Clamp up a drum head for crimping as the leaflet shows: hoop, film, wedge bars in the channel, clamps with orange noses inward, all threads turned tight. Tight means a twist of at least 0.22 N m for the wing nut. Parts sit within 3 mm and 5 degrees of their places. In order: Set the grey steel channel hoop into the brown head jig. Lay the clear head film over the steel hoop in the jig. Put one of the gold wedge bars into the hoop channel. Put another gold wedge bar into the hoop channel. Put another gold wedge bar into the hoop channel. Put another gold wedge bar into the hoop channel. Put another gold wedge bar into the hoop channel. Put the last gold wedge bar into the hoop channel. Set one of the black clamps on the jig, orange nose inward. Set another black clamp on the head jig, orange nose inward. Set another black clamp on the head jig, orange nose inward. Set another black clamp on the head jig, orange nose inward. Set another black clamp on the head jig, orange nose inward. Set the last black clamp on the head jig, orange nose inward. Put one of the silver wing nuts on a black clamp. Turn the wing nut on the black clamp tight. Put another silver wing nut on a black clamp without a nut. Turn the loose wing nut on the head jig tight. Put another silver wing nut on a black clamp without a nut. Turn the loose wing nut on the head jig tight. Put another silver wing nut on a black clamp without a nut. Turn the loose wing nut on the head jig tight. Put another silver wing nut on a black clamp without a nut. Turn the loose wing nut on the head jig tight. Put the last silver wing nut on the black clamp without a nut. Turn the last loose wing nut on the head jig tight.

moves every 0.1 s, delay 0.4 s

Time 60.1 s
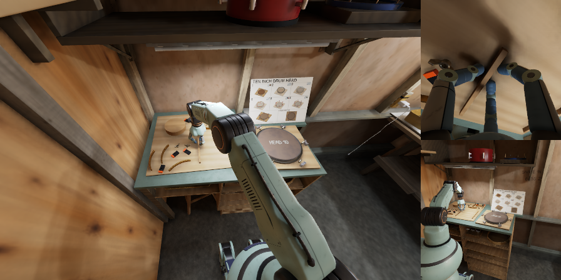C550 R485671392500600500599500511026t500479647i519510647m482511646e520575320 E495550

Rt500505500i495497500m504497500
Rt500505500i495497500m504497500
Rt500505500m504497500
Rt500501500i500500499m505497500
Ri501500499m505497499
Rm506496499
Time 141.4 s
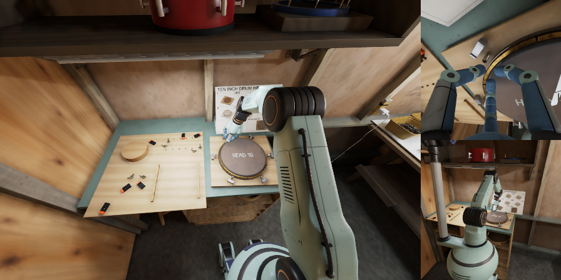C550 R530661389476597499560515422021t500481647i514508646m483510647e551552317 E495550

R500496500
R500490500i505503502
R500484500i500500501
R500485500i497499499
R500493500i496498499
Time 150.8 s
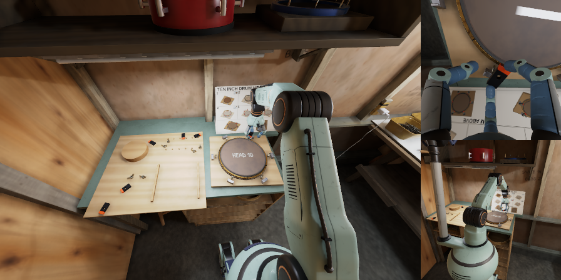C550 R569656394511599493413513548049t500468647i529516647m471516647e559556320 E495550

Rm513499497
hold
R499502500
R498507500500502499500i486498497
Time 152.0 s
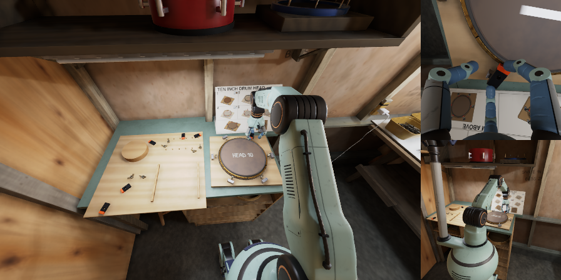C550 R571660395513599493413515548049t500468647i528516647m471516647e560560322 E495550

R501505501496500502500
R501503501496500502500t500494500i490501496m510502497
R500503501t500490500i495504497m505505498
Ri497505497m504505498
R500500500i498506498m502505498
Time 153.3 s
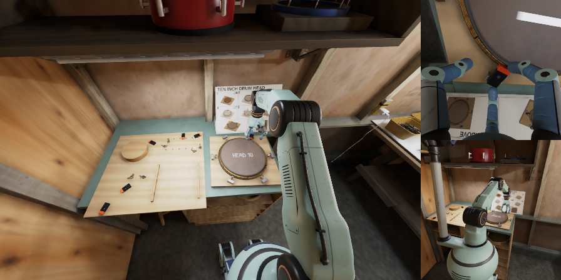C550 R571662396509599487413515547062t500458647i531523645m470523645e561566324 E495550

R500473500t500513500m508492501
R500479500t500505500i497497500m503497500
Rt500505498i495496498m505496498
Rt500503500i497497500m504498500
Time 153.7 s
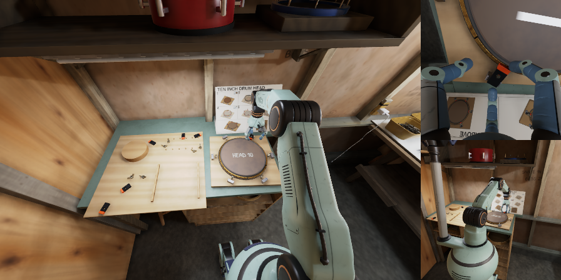C550 R571660395509599487413515547060t500461647i532521646m468520646e561564323 E495550

R500500500t500504499i497497499m504498499
Rt500505499i495497499m506497499
Rt500499500i501501500m499500500
Rt500502500i497499500m503498500 B500503500
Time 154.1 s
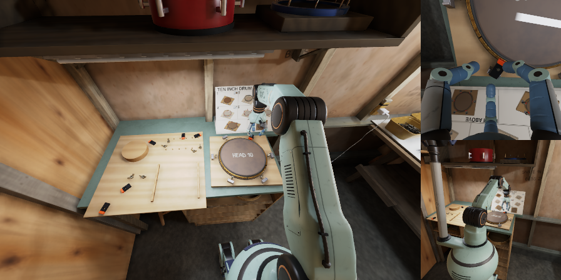C550 R571654396509599487413515547044t500470647i526515646m474515646e561562322 E495550

Rt500498501i502501501m498501501 B500508500
Rt500503499i497498499m503498499 B500512500
Rt500499501i501501501m499501501 B500517500
B500521500
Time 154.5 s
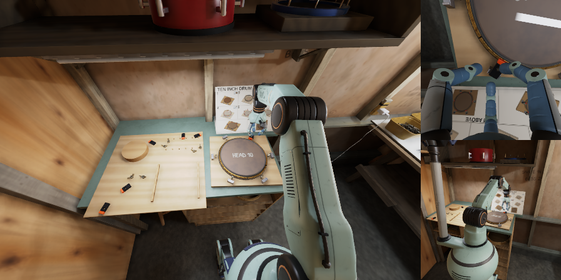C550 R571654395509599487413515547034t500475646i522513645m478512645e560562322 E495550

B500525500
B500528500
B500531500
B500533500
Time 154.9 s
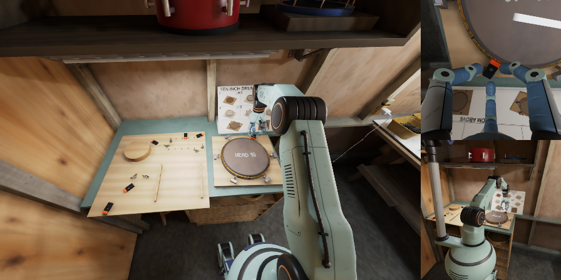C550 R571654395509599487413514547033t500475646i521512646m479512646e559562322 E495550

B500535500
B499536500
B499537500
B500537500
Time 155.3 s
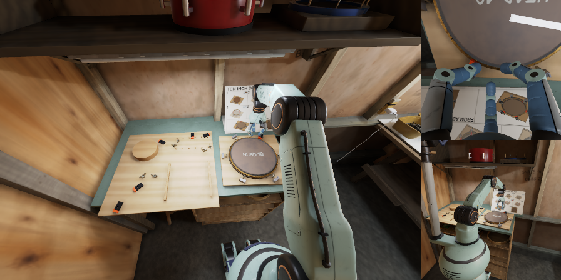C550 R571654395509599487413515547035t500474647i522513647m478513647e561562322 E495550

B500536500
B500534500
B500532500
B500530500
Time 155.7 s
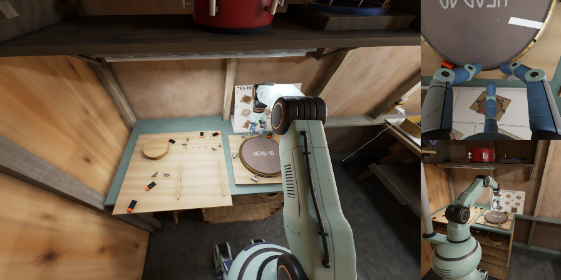C550 R571654395509599487413515547035t500474647i522513647m478513647e561562322 E495550

B500527500
B500524499
B500520499
B500515500
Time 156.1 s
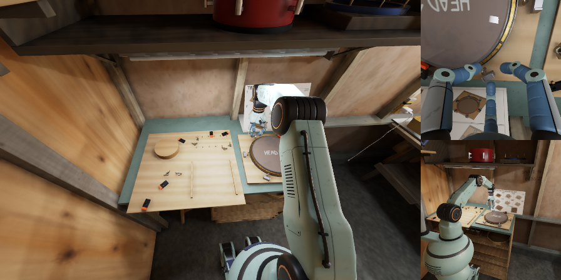C550 R571653395509599487413515547035t500474647i522513647m478513647e559561322 E495550

B500511501
B500506500
hold
hold
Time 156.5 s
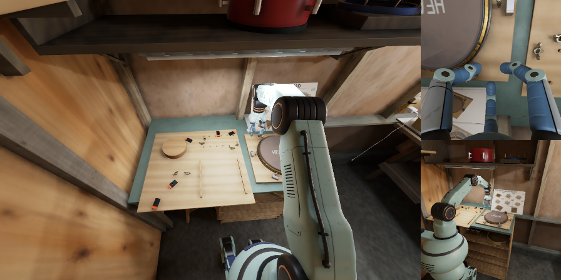C550 R571653395510599487413515547035t500474647i522513647m478513647e561561322 E495550

hold
hold
hold
R490500503502491500500
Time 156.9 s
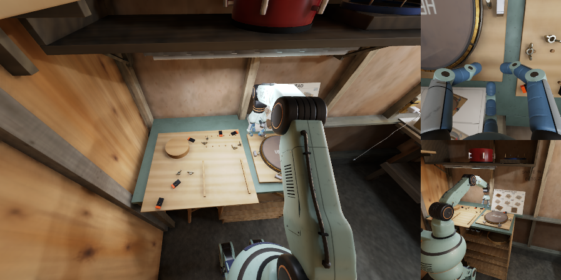C550 R571653395510599487413515547035t500474647i522513647m478513647e561561322 E495550

R480501507504481501500
R467503512505469499500
R457507518506459497500
R454512524505455494500
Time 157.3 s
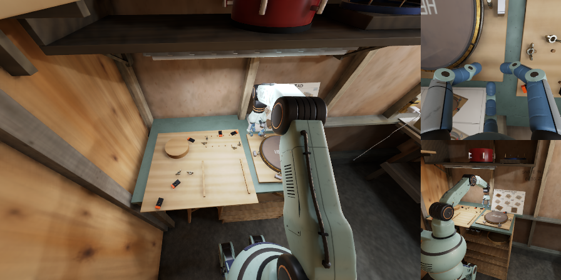C550 R571653395509599487413515547035t500474647i522513647m478513647e561561322 E495550

R458515526503457491500
R469513522502467491500
R480509515501478493500
R490505507501489496500
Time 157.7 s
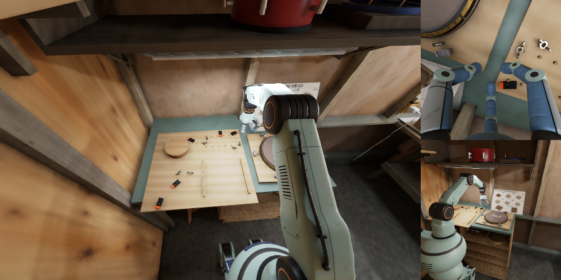C550 R555656403515599501401516497035t500474647i522513647m478513647e549561322 E495550

hold
hold
hold
hold
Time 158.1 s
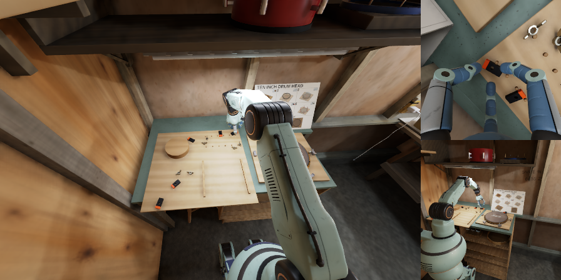C550 R543660411524596511414527457035t500474647i522513647m478513647e543568324 E495550

R503506502
R506512505
R507516505500499500500
R507517505
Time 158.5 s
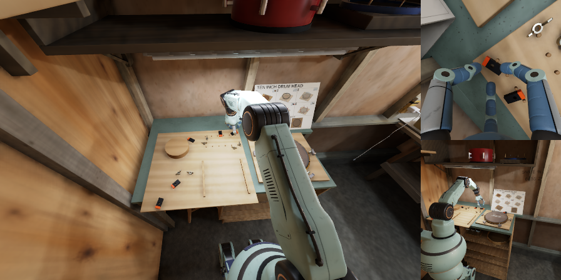C550 R543661411525596513415528455035t500474647i522513647m478513647e542568324 E495550

R505515503
R501512501
hold
R499503500
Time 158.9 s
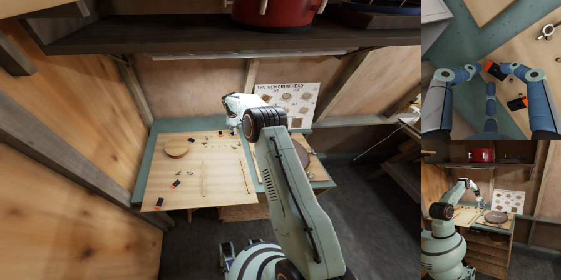C550 R545666413525596513415528454035t500474647i522513647m478513647e543572325 E495550

Rt500506500m504498500
R500503500
Rt500506500m504498500
Rt500505499m504498500
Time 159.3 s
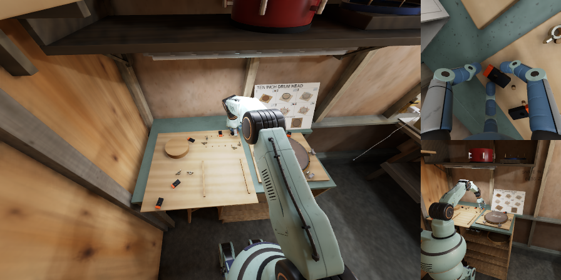C550 R546670414525596513415528454036t500474647i524512646m478512646e543575327 E495550

Rt500501499i499501500m501500500
Rt500503498i494499498m504498498
Rt500504498i492498498m506497497
hold
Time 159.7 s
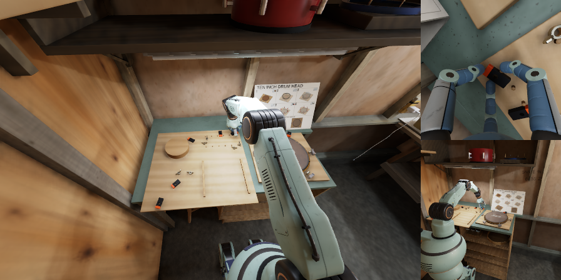C550 R546670414525596513415528454029t500480647i524512646m481510646e543575327 E495550

hold
hold
hold
Rt500501500i493499498m506499498
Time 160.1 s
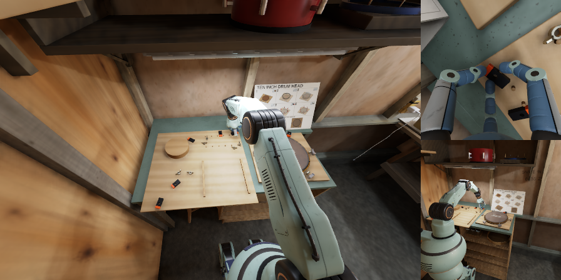C550 R546670413525596513415528454024t500484645i523510645m483508646e543575327 E495550

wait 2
R500490500500500501500t500501500
R503479495500502501500
R512472481500508503500i496500500m504499499
R521471466500515504500i500500501m502500500
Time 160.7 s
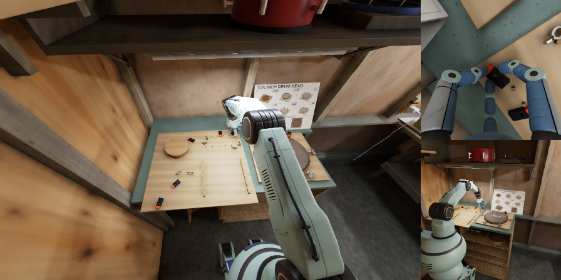C550 R546670413525596513416528454022t500485645i522509645m483508645e543575327 E495550

R527474456500518504500t500501500i499500500m501500500
R530480452499518503500t500497502i500500502m498502502
R531488449498517501500i499500502
R531496448498514499500
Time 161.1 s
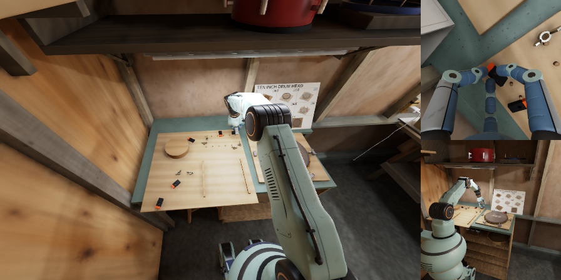C550 R548663410523597512413526459015t500486645i516509644m487507644e545567324 E495550

R530502450498511497500t500501499i499499499m501499499
R524504461498508496500t500499500i499499500m499500501
R511503481
hold
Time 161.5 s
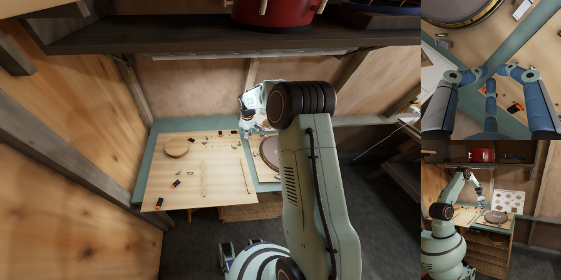C550 R562654387522597506404522486018t500484646i516509646m486508646e553542310 E495550

hold
R490499503500498501500t500497500i502501500m498501500
R478498506499495502500t500485500i512507500m487507500
R463497510498491503500t500476500i521513500m479512500
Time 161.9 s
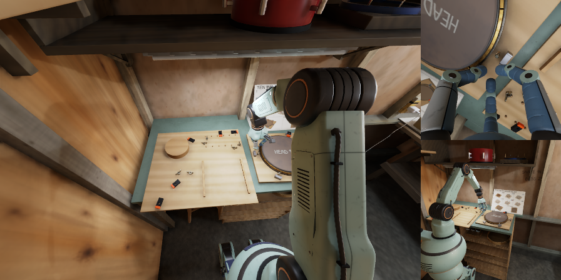C550 R570655373525597502403525494018t500483646i515509646m485508647e555538307 E495550

R451497513498488504500t500479500i519511500m481511500
R445498515499485504500
R443498515499484504500
R443499516499484504500
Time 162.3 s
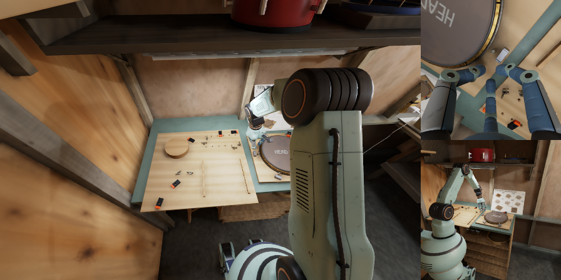C550 R564655375523597502403524489032t500475647i520511647m480512647e552538307 E495550

R444500516500483504500
R442500516500482503500
R443500515501482502500
R442501515501482502500
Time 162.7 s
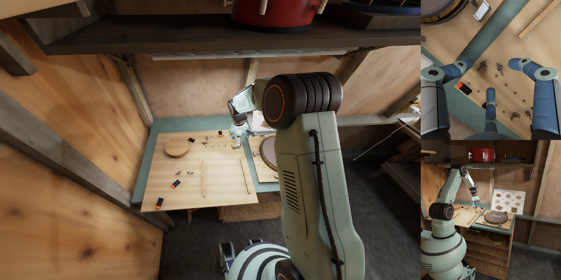C550 R539653382518598504407518467067t500458647i536521647m464521647e542543310 E495550

R443502515501481501500
R443505516502481500500
R443508516502482499500
R446512514502483499500
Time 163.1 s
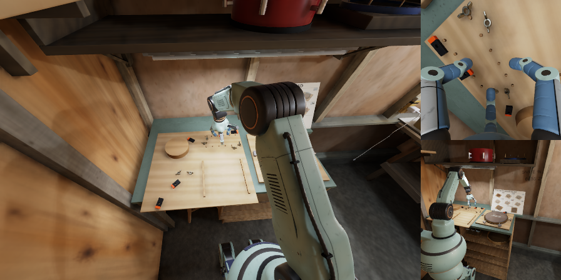C550 R517653388513599508417515446068t500458646i536521647m464521647e534548312 E495550

R451514513503484499500
R462512511503488499500
R474508507502492499500
R488504503501496499500
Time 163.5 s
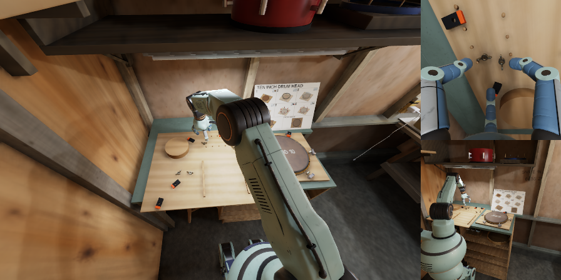C550 R491655394511599513436517425068t500458646i536521647m464521647e522561315 E495550

R496501501
hold
hold
R502511503
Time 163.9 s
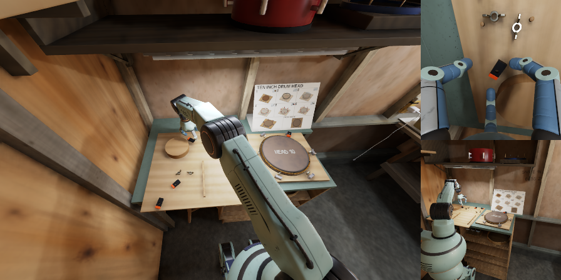C550 R474660399510598518452520415068t500458646i536521647m464521647e512578316 E495550

R504522506
R503524505
R501518502
R500510500
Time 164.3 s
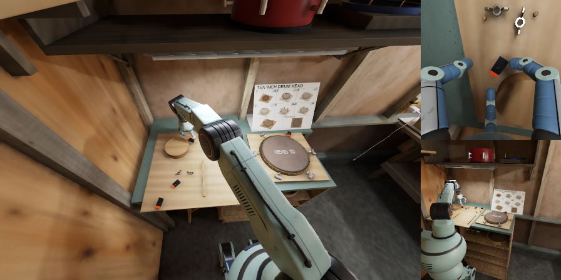C550 R473660399511598518452521415068t500458646i536521647m464521647e511578316 E495550

hold
Rt500510500i496498500m504498500
hold
Rt500505500i496498500
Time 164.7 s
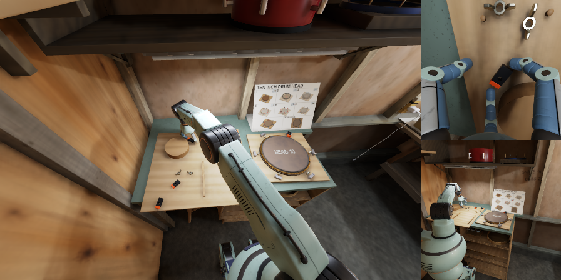C550 R474669401510598518452521415068t500458646i536521647m464521647e511585318 E495550

Rt500503500i496498500m504498500
Ri496498500m504498500
Ri496498500m504498500
Ri496498500m504498500
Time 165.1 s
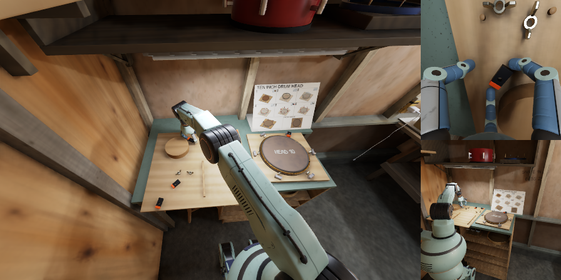C550 R474669401510598518452521415058t500466647i534519647m466519646e512585318 E495550

Rt500501500i498499500m501500500
Rt500505499i495497499m505498499
Rt500506498i493497498m507497498
Rt500506498i493496498m508497498
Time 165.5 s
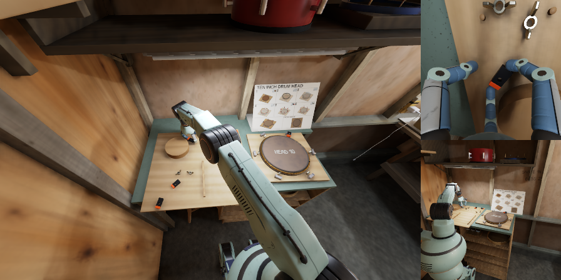C550 R474669401510598518452521415052t500468647i530517647m469517646e511585318 E495550

Rt500496501i499500500m503500501
Ri499501501
Rm503500501
R500502500i497501500
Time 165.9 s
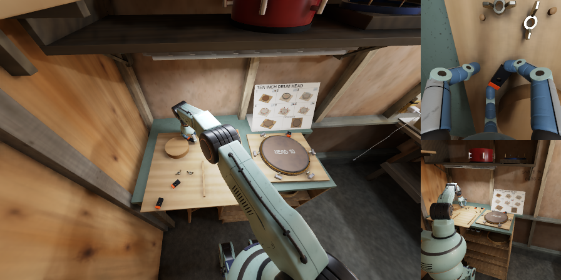C550 R474670401510598518452521415046t500473645i529515646m470516646e511585318 E495550

Ri496501500m504500500
R501496499
R503485498i495502499m505501500
R512473494500503501500
R528467485499508502500i495500499
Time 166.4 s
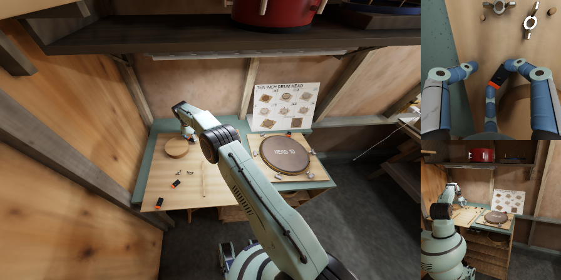C550 R474669401510598518452521415050t500468647i530515647m470516647e511585318 E495550

R541469477498513503500i495499499m506499499
R549475472497516503500i494499499
R552484470497517503500
R554492470497518502500i494498498m506499498
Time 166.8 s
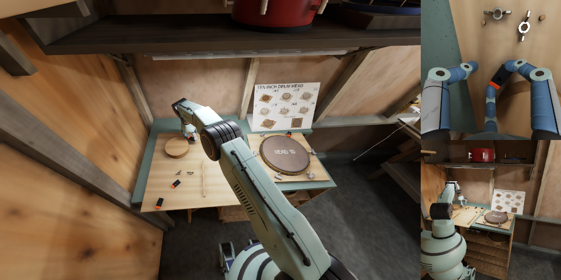C550 R477663399510598518451521416051t500468647i529517647m470517647e514577317 E495550

R555497469497520501500i493498498m507498498
R555499469497521501500
R555499469497520501500i493498498
R555499469497521500500
